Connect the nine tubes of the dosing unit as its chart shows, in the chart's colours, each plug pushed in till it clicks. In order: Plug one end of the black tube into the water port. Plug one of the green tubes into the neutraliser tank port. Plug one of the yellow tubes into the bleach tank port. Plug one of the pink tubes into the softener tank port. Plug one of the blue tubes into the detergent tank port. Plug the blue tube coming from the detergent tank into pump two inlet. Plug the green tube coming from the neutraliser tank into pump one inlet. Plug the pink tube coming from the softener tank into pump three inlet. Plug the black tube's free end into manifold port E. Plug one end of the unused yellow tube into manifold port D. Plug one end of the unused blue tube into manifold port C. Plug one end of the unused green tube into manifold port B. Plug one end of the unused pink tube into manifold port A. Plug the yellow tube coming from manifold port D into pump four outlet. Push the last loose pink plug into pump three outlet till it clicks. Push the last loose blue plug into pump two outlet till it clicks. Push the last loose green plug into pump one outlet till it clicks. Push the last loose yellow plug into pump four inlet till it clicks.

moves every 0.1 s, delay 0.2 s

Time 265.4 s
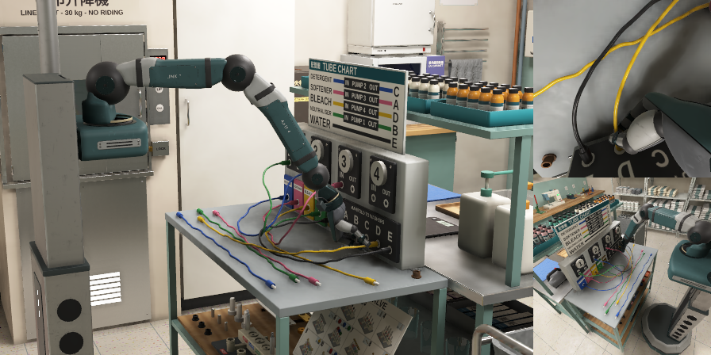C512 R567657760584544468475583549000t518537624i517553626m507545563e480539762

hold
hold
hold
hold
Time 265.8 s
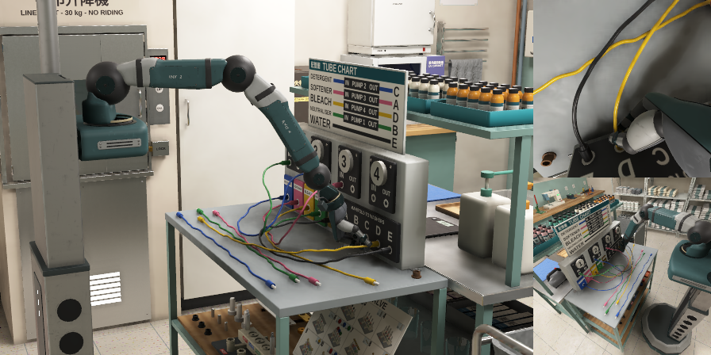C512 R568657760584544468475584549000t519537624i517553626m507545563e480539762

R506498504500500498500
R498500501
R497501500
R498500501500500499500
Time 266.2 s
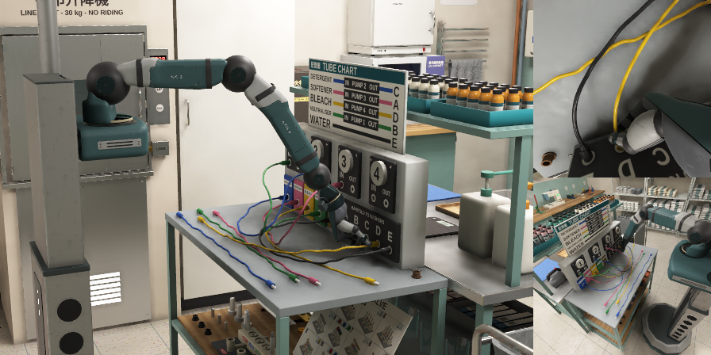C512 R567657760585543468477584549000t518537624i517552626m507545563e480538762

hold
R499500501
R500500500 B500500500
hold
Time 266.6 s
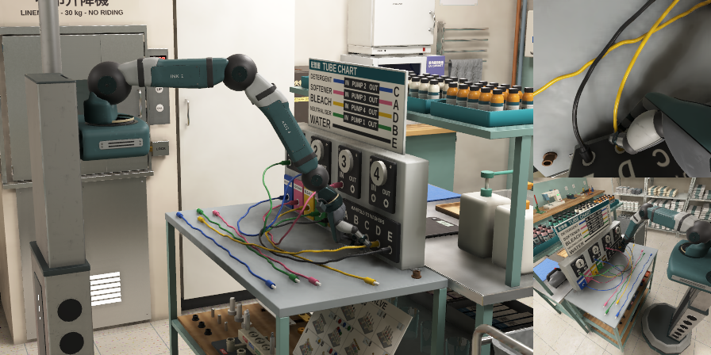C512 R567658759585542468477584549000t518537624i517552626m507545563e480538762

hold
hold
R500500500
hold
